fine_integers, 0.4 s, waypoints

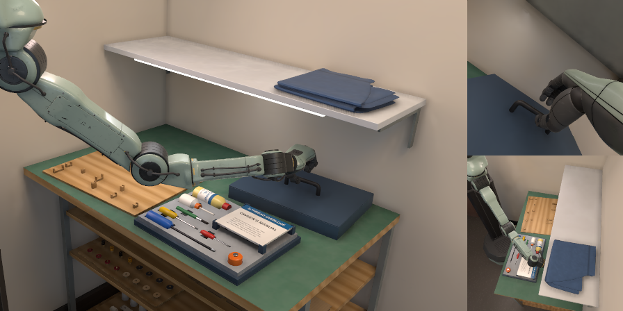R 866 232 915, 37 44 -82, 53 63 57, 34, tips 20 29 149, 31 82 150, 8 82 150, -13 48 80. Base. Camera 467 -1253 1625, 11 91 -40, 99 -9 6
86624,23230,91543,9663,26473,8357,3375,1975,2940,14880,3052,8218,15008,823,8232,14973,-1340,4831,7983,0,0,0

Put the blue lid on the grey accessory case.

87899,24773,88640,9654,26476,8362,3226,1973,3069,14832,3054,8173,15008,826,8202,14979,-1340,4833,8039,2,-11,-1
